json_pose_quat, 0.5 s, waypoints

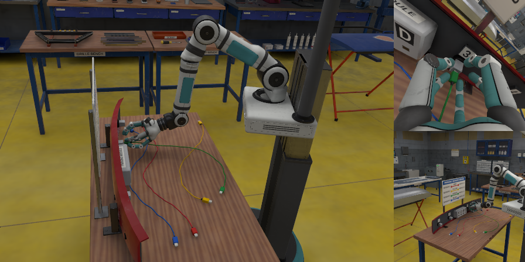R 672 144 94, 88 31 -36, 21 -93 -29, 43, tips 0 -29 147, 27 -9 146, 17 23 146, -17 24 147, -28 -9 147. Base. Camera 311 1441 910, 4 -87 -50, -99 -8 7
{"arm": {"position": [0.672, 0.144, 0.094], "rotation": [0.183, -0.824, -0.007, -0.536], "gripper": 0.043, "thumb": [0.000, -0.029, 0.147], "index": [0.027, -0.009, 0.146], "middle": [0.017, 0.023, 0.146], "ring": [-0.017, 0.024, 0.147], "little": [-0.028, -0.009, 0.147]}, "base": [0.000, 0.000, 0.000]}

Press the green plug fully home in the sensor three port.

{"arm": {"position": [0.653, 0.137, 0.089], "rotation": [0.188, -0.809, -0.008, -0.557], "gripper": 0.031, "thumb": [0.000, -0.023, 0.147], "index": [0.023, -0.007, 0.146], "middle": [0.014, 0.019, 0.146], "ring": [-0.014, 0.019, 0.147], "little": [-0.022, -0.007, 0.147]}}
